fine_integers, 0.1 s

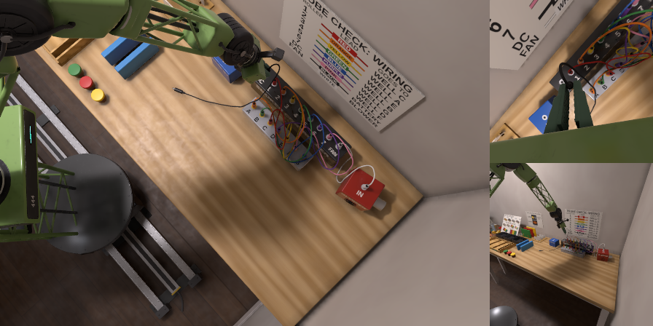R 919 198 190, 39 1 -92, 3 -100 0, 10. Camera 826 -223 1188, -1 17 -99, 99 -14 -3
91874,19838,19047,-30749,-422,-6328,1000

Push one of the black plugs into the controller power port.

91975,20824,19017,-30664,304,-7155,0
